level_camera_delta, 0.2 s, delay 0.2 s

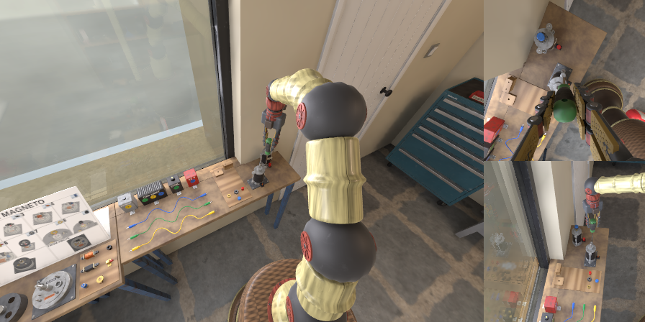R 134 650 658, 0 100 0, 83 0 -56, 31. Camera 952, 0 76 65, 100 0 0

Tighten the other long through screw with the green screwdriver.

R499500503500451500487
